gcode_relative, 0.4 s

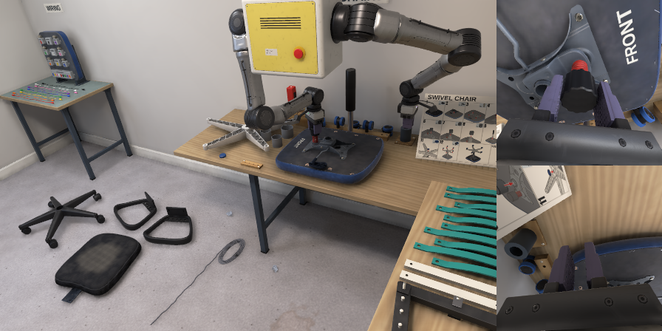R 396 -330 817, -1 0 -100, -100 -2 1, 18. L 263 66 796, 0 0 -100, 59 80 0, 43. Base. Camera -1225 -672 1640, 67 53 -52, 55 -82 -14

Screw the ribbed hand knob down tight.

T2 G91 G1 X0.0 Y0.0 Z0.0 A0.0 B0.0 C-28.6 S37.4
